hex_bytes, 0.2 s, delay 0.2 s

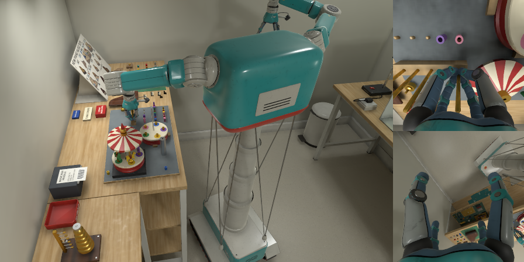R 414 630 1581, 0 100 0, -91 0 -42, 126, tips 0 -73 123, 72 0 123, 0 72 123, -72 0 123. L -329 958 1221, 0 100 0, 82 0 -58, 1, tips 0 8 123, 7 0 123, 0 -7 123, -7 0 124. Base. Camera 1010, 1 65 76, 100 -2 0

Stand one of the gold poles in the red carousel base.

80080080080080080000080080080080080080080080080080080080080380A71C800800800FFF800800800800800800800800800800800800800800800
